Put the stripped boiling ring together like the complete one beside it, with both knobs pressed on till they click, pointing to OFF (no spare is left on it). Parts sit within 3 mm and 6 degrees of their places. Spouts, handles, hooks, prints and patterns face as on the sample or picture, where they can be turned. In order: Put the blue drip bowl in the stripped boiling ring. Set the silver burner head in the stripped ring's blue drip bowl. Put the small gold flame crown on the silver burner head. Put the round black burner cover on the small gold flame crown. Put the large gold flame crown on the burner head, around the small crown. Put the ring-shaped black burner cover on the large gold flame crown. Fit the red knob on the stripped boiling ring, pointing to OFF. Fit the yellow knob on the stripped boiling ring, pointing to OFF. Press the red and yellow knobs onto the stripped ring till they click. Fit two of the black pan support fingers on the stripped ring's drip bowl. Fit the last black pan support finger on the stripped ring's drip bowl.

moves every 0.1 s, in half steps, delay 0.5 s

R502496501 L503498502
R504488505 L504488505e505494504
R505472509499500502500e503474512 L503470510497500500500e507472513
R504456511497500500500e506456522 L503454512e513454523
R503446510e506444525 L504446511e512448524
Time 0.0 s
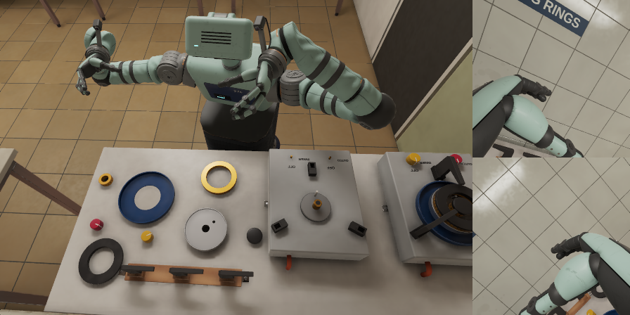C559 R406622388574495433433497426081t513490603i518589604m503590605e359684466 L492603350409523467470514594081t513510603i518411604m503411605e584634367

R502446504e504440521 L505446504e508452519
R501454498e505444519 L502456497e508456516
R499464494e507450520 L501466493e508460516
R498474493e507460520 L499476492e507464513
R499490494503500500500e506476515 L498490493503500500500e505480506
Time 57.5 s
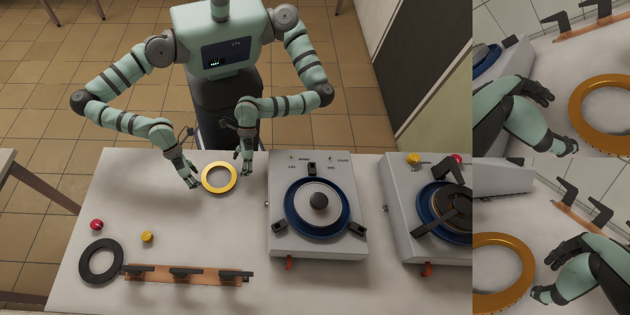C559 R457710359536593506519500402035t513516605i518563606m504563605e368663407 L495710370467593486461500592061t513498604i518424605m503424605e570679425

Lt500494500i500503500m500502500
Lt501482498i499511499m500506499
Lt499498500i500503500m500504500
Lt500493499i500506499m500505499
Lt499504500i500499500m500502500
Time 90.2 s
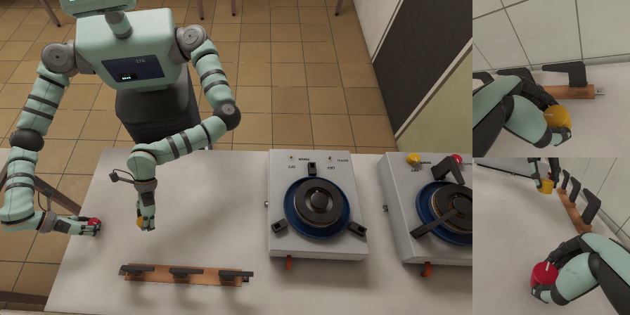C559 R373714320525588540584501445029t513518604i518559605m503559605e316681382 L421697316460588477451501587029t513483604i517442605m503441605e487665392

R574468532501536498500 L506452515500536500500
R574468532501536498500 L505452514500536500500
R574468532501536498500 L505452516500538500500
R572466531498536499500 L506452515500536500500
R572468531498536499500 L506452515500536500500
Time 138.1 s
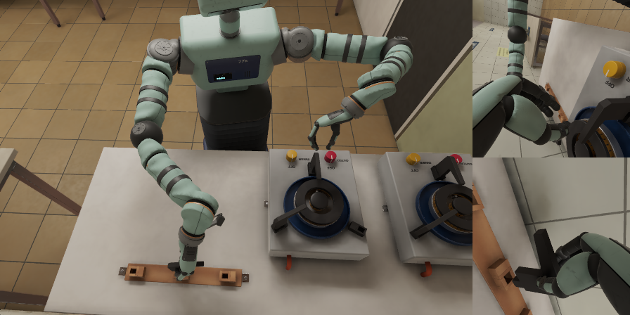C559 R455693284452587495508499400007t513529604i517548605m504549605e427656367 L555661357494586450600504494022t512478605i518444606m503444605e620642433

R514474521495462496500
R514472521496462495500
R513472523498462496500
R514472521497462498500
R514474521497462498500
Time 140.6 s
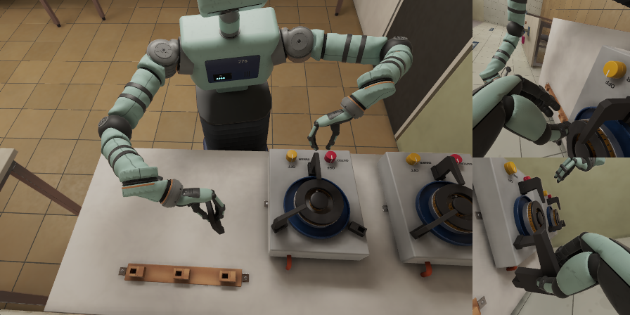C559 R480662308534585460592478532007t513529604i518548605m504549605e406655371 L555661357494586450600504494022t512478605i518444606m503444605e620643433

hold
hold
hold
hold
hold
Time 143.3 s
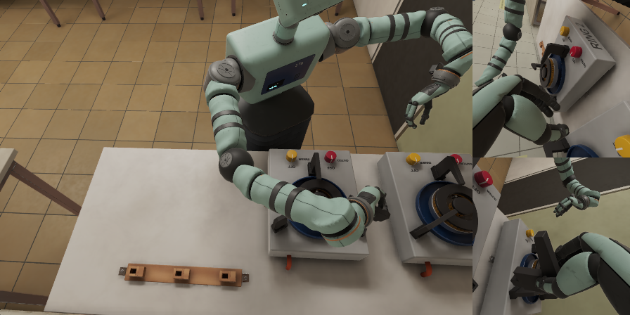C559 R577657308553584490553476581007t513528604i518547605m503549605e494650338 L627660376512586450596504529022t512478605i518444606m503444605e662642470

R493538502
R496534502
R498534503
R498534503
R498534503
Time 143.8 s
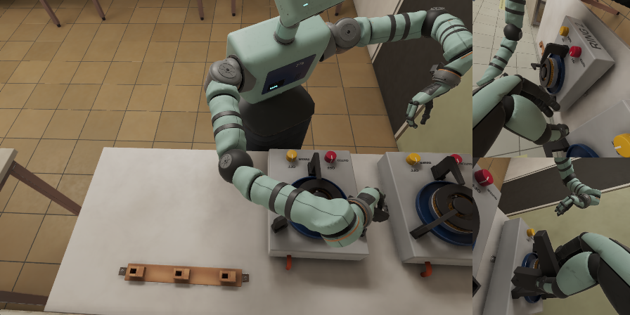C559 R577659308553584490554475580007t513528604i518547605m503549605e493652338 L628660376512586450596504529022t512478605i518444606m503444605e663642470

R498534503
R496528502
R496522502
R494514498
R492506494
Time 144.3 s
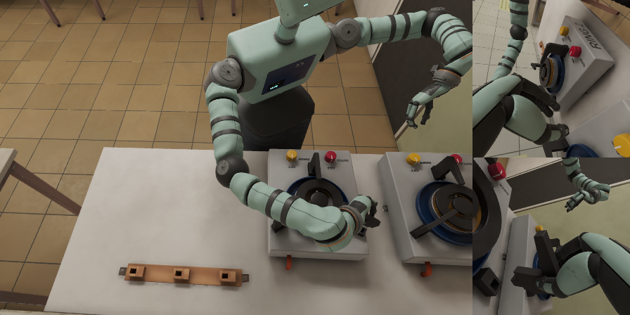C559 R577671308552585490556474579007t513528604i518547605m503549605e491659338 L628660376512586450596504529022t512478605i518444606m503444605e663642470

R494502495
R496500499496500502500
R499500507490500507500
R505500514484500511500
R507502518481500511500t501517494i499486494m501497499
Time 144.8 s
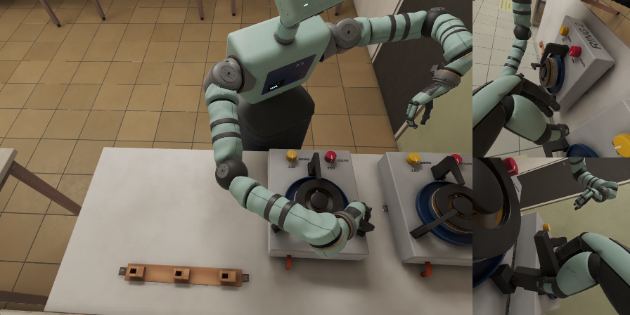C559 R576679307552585490556474579007t513528604i518547605m503549605e490664339 L628661376512586451596504529022t512478605i518444606m503444605e663642470

R507504518481500511500
R505508514484500511500
R501508511487500507500
R499504507492500504500
hold
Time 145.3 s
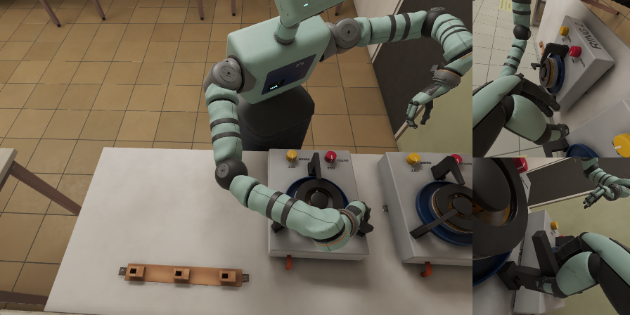C559 R577680308548586483557485581007t514528604i518547605m503549604e490663339 L628661376512586451596504529022t512478605i518444606m503444605e663642470

hold
R498498503500504500500
R499498504500508500500t503517494
R498496503500510500500
R498496503500508500500
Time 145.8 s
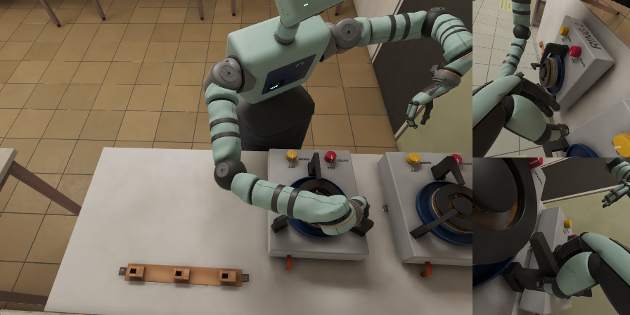C559 R578683310542587473558498582007t513528604i520547605m504549605e489663339 L628661376512586451596504529022t512478605i518444606m503444605e663642470

R498498503500504500500
hold
Rt505518494
hold
R496496502
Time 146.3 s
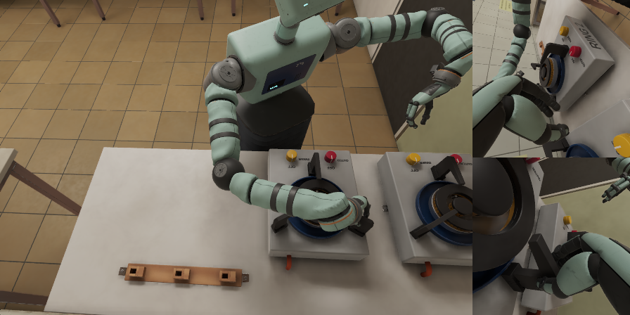C559 R578683310540587470562498579007t512528604i520546605m504549605e488663339 L628661376512586450596504529022t512478605i518444606m503444605e663642470

hold
hold
hold
R499498502t504516494i497489495m500497499
Rt502507498i498496498m500499499
Rt500499500i501500500m500501500
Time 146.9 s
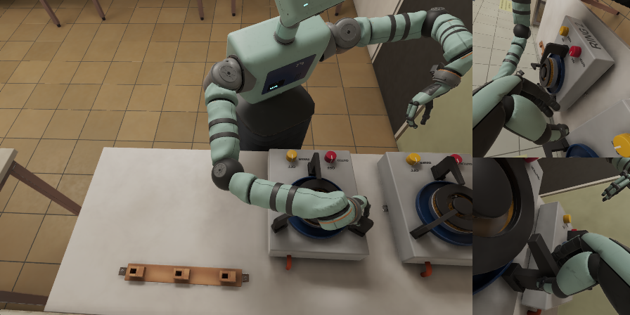C559 R578683311539587470563498578007t513528605i520546605m504549605e487664339 L628661376512586451596504529022t512478605i518444606m503444605e663642470

Rt500499500i501501500
Rt500498500i501501500m500502500
Rt500498500i500502500m500503500
Rt501496500i501505500m500505500
Rt501492499i500512500m500510500
Rt500489499i499516500m499513500
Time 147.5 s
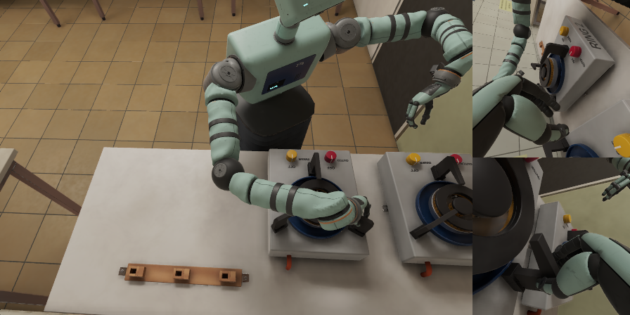C559 R578683311539587470563498578010t512526605i520547605m505550605e488664339 L628661376512586450596504529022t512478605i518444606m503444605e663642470

Rt500491500
Ri498507500
hold
hold
Ri499500500
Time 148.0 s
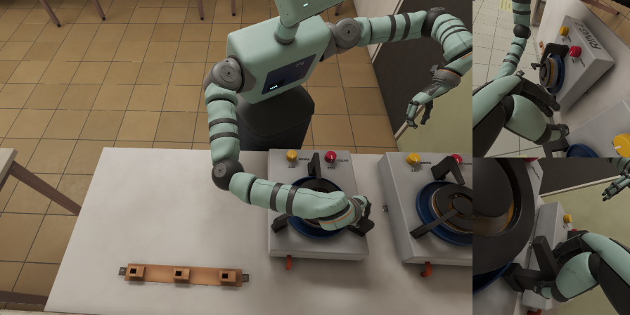C559 R578683311539587470563498578024t513520604i521556605m505558605e488664339 L628660376512586450596504529022t512478605i518444606m503444605e663642470

hold
R498490503
R499482502
R499476502
R499470502
R499464502
R496462502
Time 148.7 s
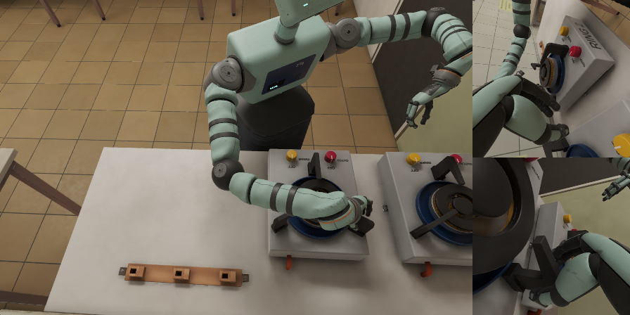C559 R578683311539587470563498578040t513513605i518565605m504566605e488664339 L628660376512586450596504529022t512478605i518444606m503444605e663642470

R473456509
R443448514
R424442520
R416440521
R425446518
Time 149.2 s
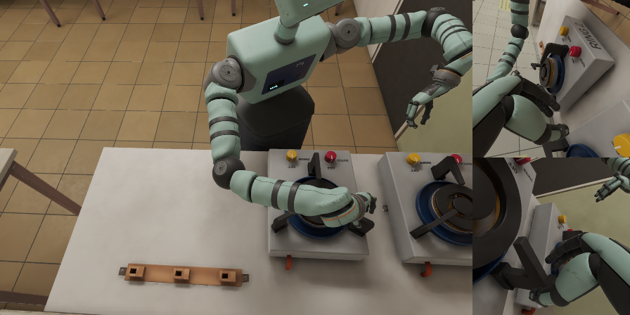C559 R578676311539587470563498578040t513513605i518565605m504566605e489660338 L628660376512586450596504529022t512478605i518444606m503444605e663642470

R443456514
R465474509
hold
hold
R499496502
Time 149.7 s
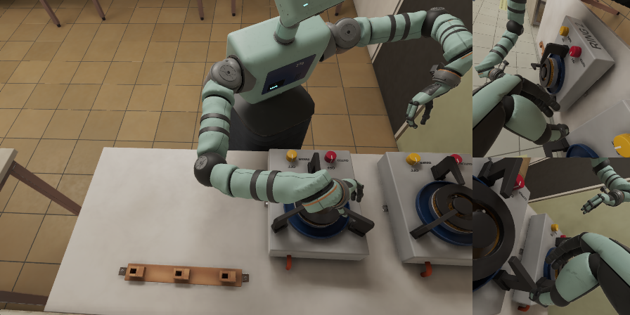C559 R564662314539587469563499577040t513513605i518565605m504566605e475654338 L628660376512586450596504529022t512478605i518444606m503444605e663642470

hold
hold
R499496502
hold
hold
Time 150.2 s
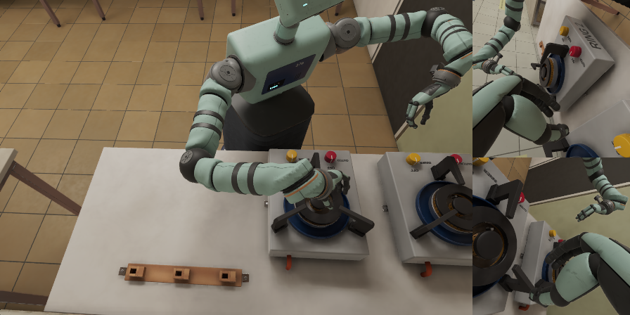C559 R556657316539587470563498578040t513513605i518565605m504566605e468651338 L628661376512586451596504529022t512478605i518444606m503444605e663642470

hold
hold
hold
hold
hold
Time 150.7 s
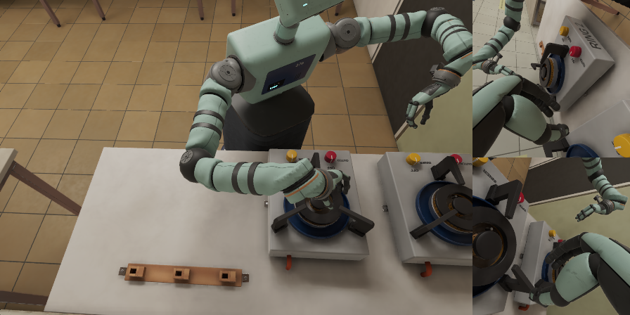C559 R556657316539587470563498578040t513513605i518565605m504566605e468651338 L628660376512586450596504529022t512478605i518444606m503444605e663642470

hold
hold
hold
hold
hold
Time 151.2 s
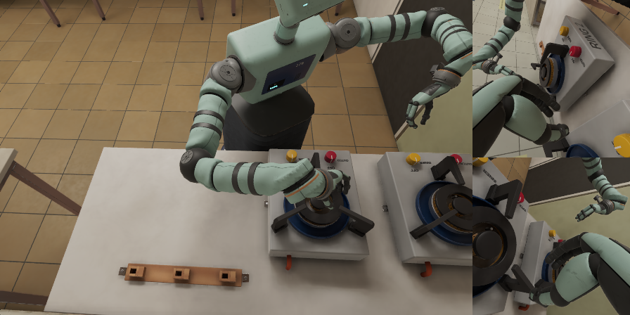C559 R556657316539587470563498578040t513513605i518565605m504566605e468651338 L628660376512586451596504529022t512478605i518444606m503444605e663642470

done
